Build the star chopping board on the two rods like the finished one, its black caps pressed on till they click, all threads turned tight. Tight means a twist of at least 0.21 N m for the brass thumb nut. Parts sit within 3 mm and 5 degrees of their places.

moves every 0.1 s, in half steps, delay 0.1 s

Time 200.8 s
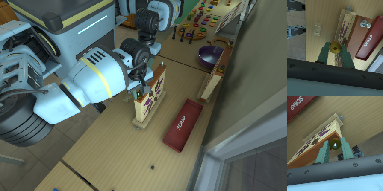C554 R496612334500600500420500440029e438559282 L510606377500600500586500449028e542565447

L572486516
L549500510
L522504504
L507502501
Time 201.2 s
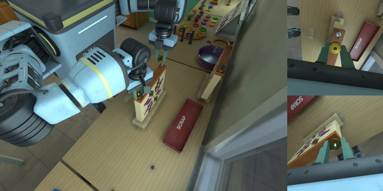C554 R496612334500600500420500440029e438559282 L524603380500600500586500449028e543565453

hold
hold
L510502518
L516504534
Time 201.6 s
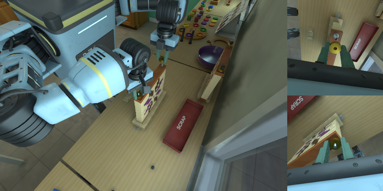C554 R496612334500600500420500440029e438559282 L525604381501600500586500449028e543565454

L512506523
L500506500e499498503
L498506492e500496496
L499506494e499500498
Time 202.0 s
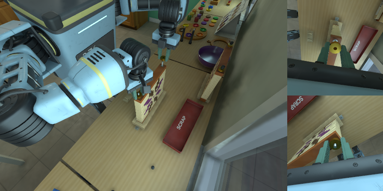C554 R496612334500600500420500440029e438558282 L526605383500600500586500449028e543565457

L499508498e499504498
L499506498e500502500
L499508498
L500506500
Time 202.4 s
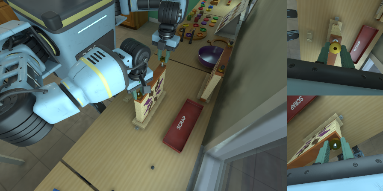C554 R496612334500600500420500440029e438558282 L526607383500600500586500449028e543566457

L500504500
hold
hold
hold
L500504500500464500500
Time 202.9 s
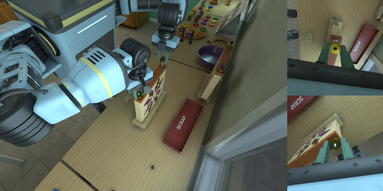C554 R496612334500600500420500440029e438558282 L526607383500600500586500449027e543567457

L502508499500428500500
L502510499500416500500
L502510499500416500500
L500510500500418500500
